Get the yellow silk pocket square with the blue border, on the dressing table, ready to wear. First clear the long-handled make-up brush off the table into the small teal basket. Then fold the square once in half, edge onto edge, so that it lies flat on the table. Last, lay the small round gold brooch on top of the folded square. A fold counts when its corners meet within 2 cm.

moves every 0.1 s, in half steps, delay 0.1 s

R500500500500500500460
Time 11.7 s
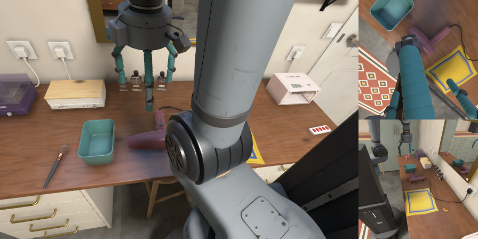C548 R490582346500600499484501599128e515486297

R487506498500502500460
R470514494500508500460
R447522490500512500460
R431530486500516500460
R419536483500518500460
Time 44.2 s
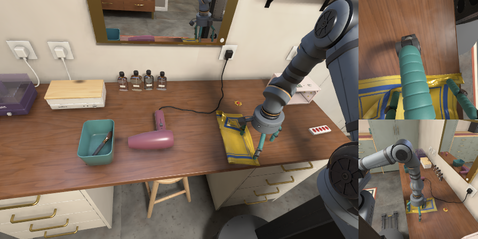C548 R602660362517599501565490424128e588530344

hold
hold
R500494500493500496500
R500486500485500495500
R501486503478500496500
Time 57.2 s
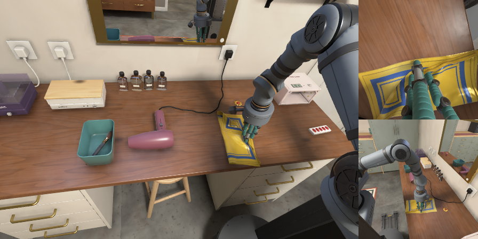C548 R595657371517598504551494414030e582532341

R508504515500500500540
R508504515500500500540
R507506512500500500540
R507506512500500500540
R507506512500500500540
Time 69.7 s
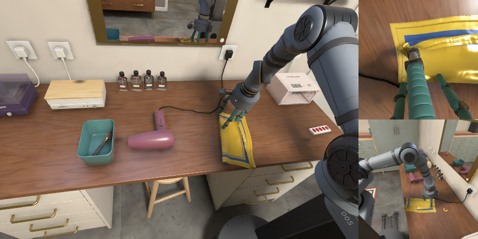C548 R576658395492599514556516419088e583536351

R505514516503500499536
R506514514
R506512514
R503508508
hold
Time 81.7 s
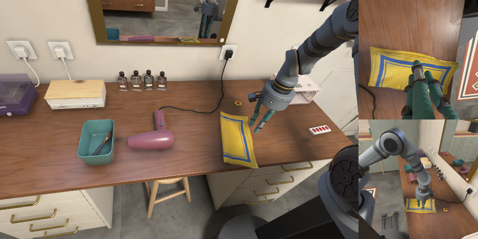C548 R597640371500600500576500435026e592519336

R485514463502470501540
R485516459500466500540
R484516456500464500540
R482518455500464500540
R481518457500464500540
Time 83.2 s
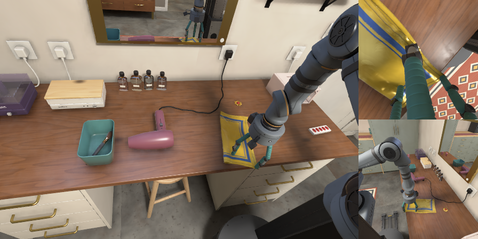C548 R589659348500600500600500493100e588528331

hold
hold
hold
R500500500
R500486500500498500500
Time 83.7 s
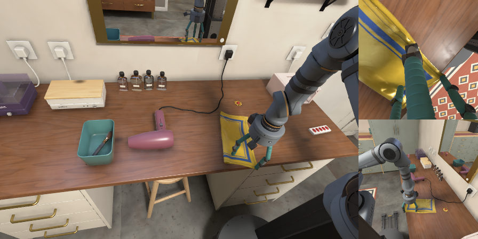C548 R589660348500600500600500493100e588529331

R501470503
R502454514500500500500
R502448532500502500500
R504466560500504500500
R505488580500506500500
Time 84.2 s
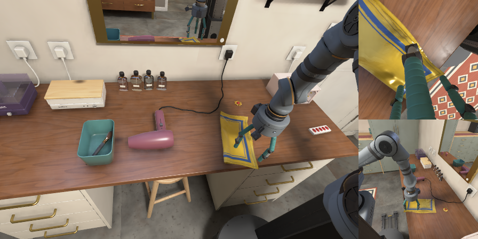C548 R590650353500600501600500493100e588522329

R504498591500506500500
R504498591500506500500
R505498589500506500500
R505500585502506501500
R506502579502504501500
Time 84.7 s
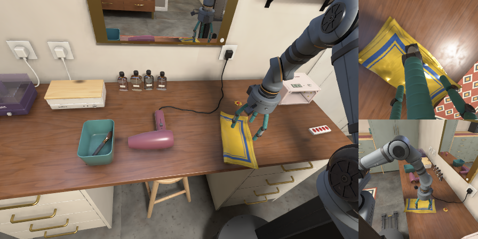C548 R591649377500600500599500487100e588527341

R504504564502502501500
R503514539502502501500
R501522516
R500516504
hold
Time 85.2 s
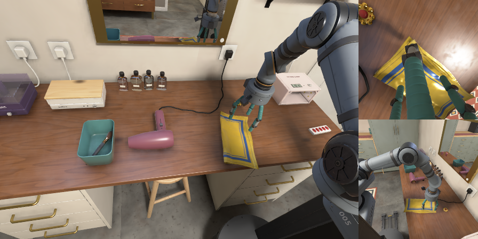C548 R592652389500600500599500485100e589533350

hold
hold
R501514498
R502528496
R504530497
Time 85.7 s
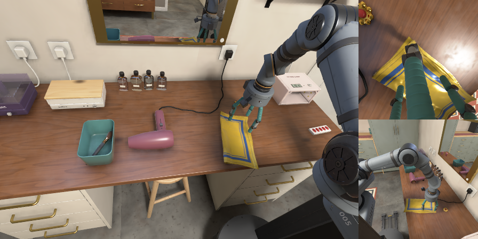C548 R592654389500600500599500485100e589535351

R504526497
R504520500
R504514502
R502506501
hold
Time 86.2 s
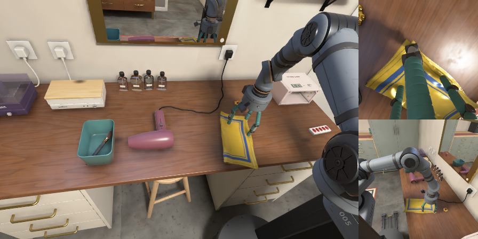C548 R593660389500600500599500484100e590539352

R500504500
hold
hold
R503504504
R504504506
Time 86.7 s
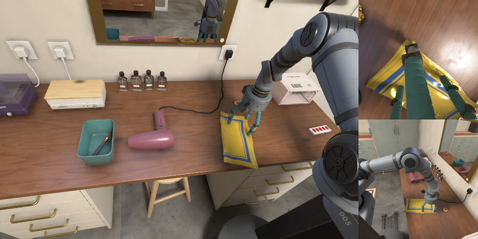C548 R593660389500600500599500484100e590539353

R506504510
R506504514
R507504517
R509502518
R510502516
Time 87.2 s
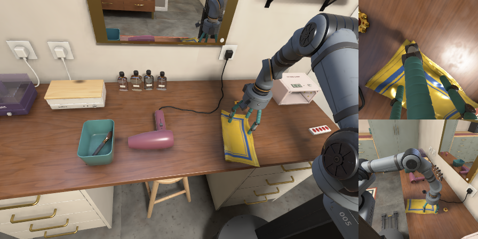C548 R595660392500600500599500484100e591540354

R507504517
R506504514
R505504512
R503502508
R502502505
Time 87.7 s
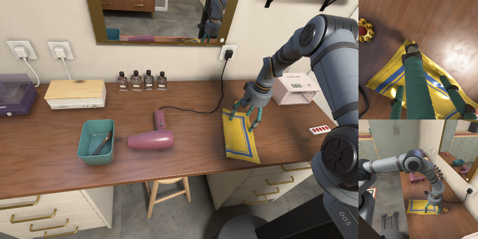C548 R596660395500600500599500484100e592541357

R501492503
R501480503
R500468500
R500460500
R500460500
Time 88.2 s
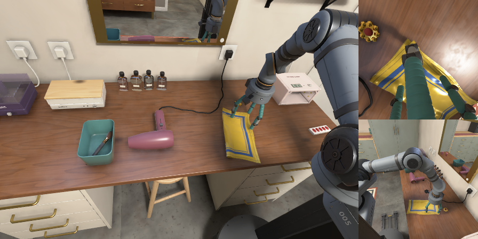C548 R597655396500600500599500485100e592538356

R500466500
R500480500
hold
hold
hold
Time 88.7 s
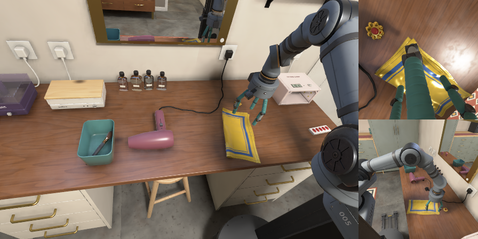C548 R597648396500600500599500485100e592533354

R503494517500500500466
R504486538
R506480556500498500500
R508478569
R510476579500498500500
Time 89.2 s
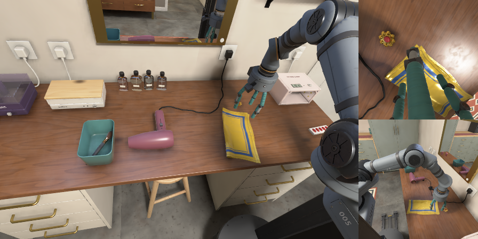C548 R597645405500600500599500485082e593534358

R511478586
R510488583
R509502572502498501500
R506510555
R503514539
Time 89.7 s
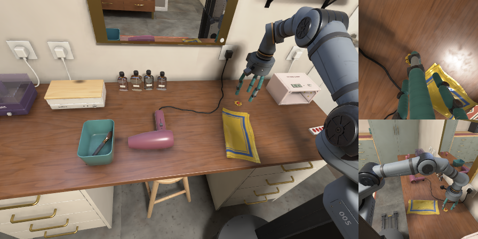C548 R600642426500600499599500487066e598542371

R500510522
hold
R499500502
hold
R500504500
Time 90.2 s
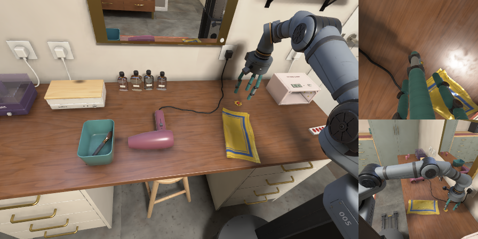C548 R600644430500600500599500487066e599547375

R496520496
R489538490
R487546489
R492544494
R495538497
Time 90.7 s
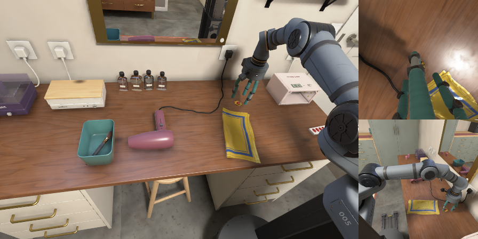C548 R598652428500600500599500487066e598551375

R498532499
R500524500
R500516500
R499508502
hold
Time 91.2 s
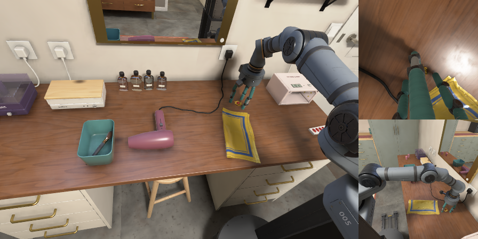C548 R598659428500600500599500487066e598557375

R500502500
hold
R500502500500500500460
R500500500500500500460
R499500502502500501460
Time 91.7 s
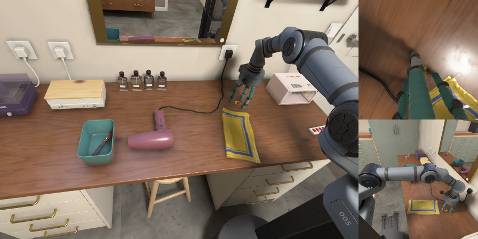C548 R598659427500600500599500487063e598557375

R499500502502500501460
R498500504502500501460
R499500502500500500460
R499500502500500500490
R500500500500500500490
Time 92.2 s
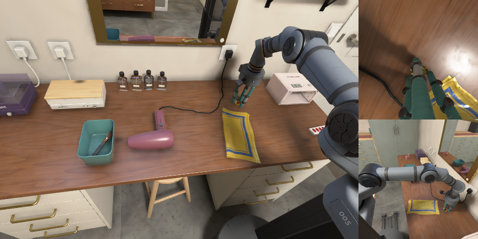C548 R598659428500600500599500487037e598557375

R500498500500500500490
R500484500
R501466498
R499446493
R496438480
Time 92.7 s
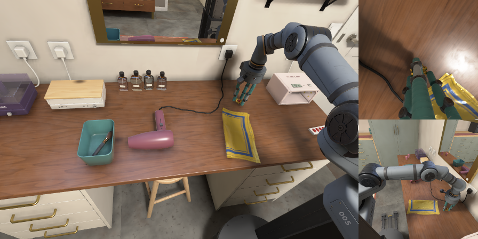C548 R598654427500600501599500487037e598554375

R490448453
R484464425e472442444
R479482407e469450436
R478496400
R478504400498500499500
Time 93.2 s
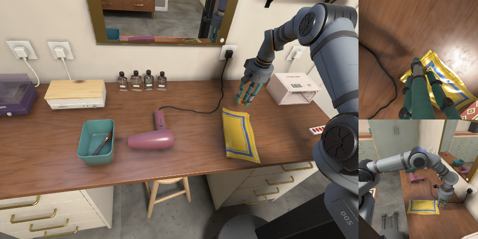C548 R594643410500600501599500487037e592537362

R479504403
R480502410
R483502422
R487502440
R491502455
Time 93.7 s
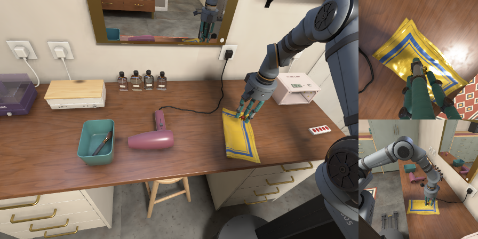C548 R589644386500600501599500487037e587528346

R496500476
hold
hold
hold
R498518490
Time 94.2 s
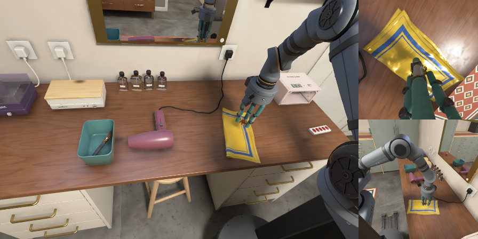C548 R588644382500600500599500487037e586526342

R500534482
R502540483
R502538487
R501536494
R499530497
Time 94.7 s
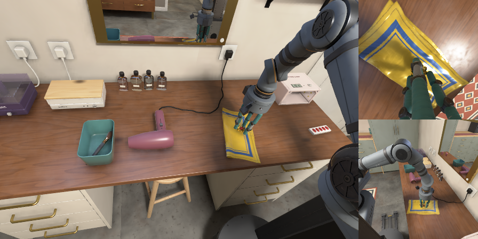C548 R588653378500600500599500487037e586530343

R500522500
R500514500
R500506500
R500502500
hold
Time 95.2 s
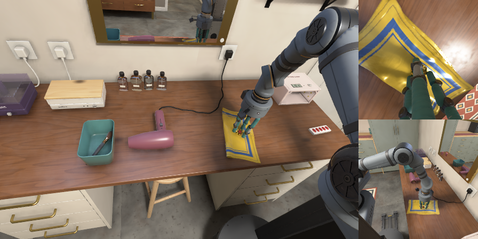C548 R588658378500600500599500487037e587534345

hold
R500500500500500500515
hold
hold
hold
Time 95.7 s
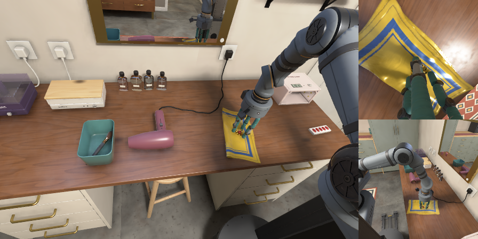C548 R588658378500600501599500487046e587534345

hold
hold
hold
hold
R500492500
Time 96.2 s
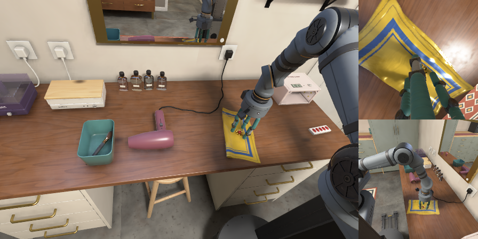C548 R588658378500600500599500487052e587534345

R500478500
R501460498
R500446500
R501436498500506500500
R498428499500514500500
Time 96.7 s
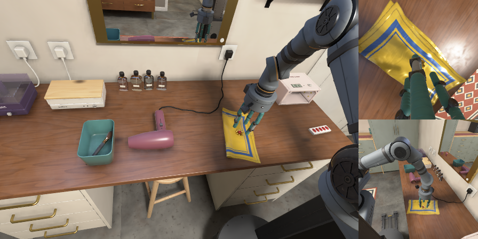C548 R588648378500600501599500487052e586528342

R497424496499524502500
R497424496497530501500
R498426495498534499500
R496426494498534499500
R495432493500532500500
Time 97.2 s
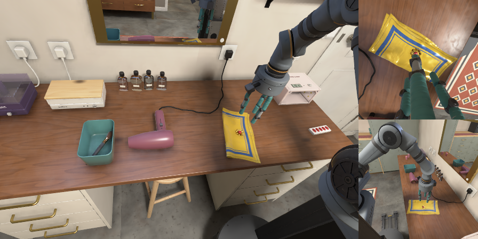C548 R588627377500600501592500462052e586514334

R495442493500526500500
R495452493497522501500
R496462496497518501500
R498476499500512500500
R498490499
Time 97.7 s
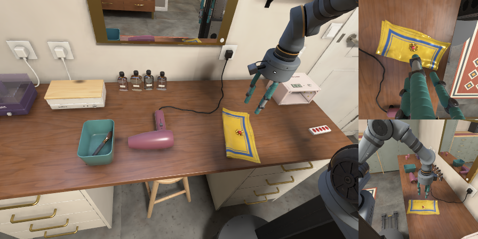C548 R586613375500600501582500442052e585506326

hold
R500500500
hold
hold
hold
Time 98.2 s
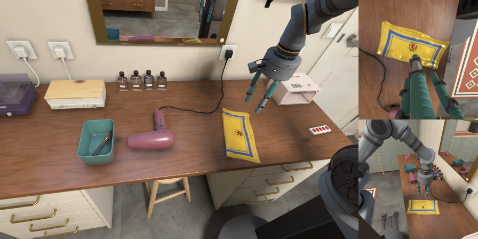C548 R586612375500600501581500442052e584505326

hold
hold
hold
hold
hold
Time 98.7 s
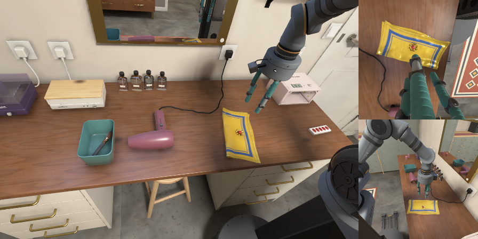C548 R586612375500600501581500442052e584505326

hold
hold
hold
hold
hold
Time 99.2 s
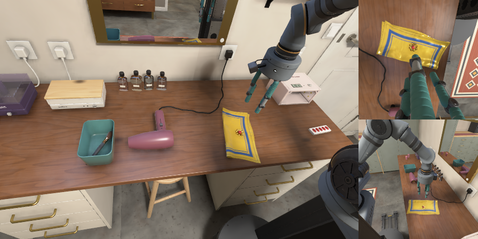C548 R586612375500600501581500442052e584505326

done
